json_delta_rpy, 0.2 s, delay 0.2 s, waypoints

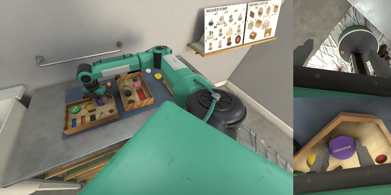R 567 -198 45, 0 0 -100, -85 -53 0, 50. L 447 306 345, 0 0 -100, 0 -100 0, 110. Base. Head -50 50. Camera 91 -69 566, 42 -48 -77, -76 -64 -1

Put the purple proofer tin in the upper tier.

{"right": {"rotation": {"roll": 0.0, "pitch": 0.1, "yaw": -0.5}, "grip": 0.62}, "left": {"position": {"x": -0.5, "y": -0.3, "z": -0.5}, "rotation": {"roll": -0.1, "pitch": 0.1, "yaw": 0.0}}, "base": {"forward": 0.3, "left": 0.1, "turn_left": 0.0}, "head": {"pan": 0.5, "tilt": 0.0}}
